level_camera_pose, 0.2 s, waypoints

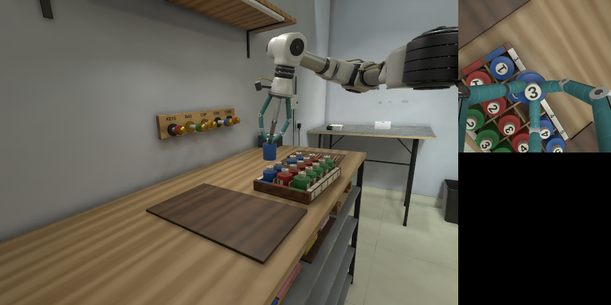R 135 142 765, -19 98 11, 21 -7 97, 17, tips 0 -19 199, 12 6 199, -11 6 198. Base. Camera 303, -1 23 97, 100 5 0
R534536441481598511521493597017t500500500i500500500m500500500 B500500500

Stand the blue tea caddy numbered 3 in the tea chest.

R549536450483598512524493597002t500506498i489494496m510496497
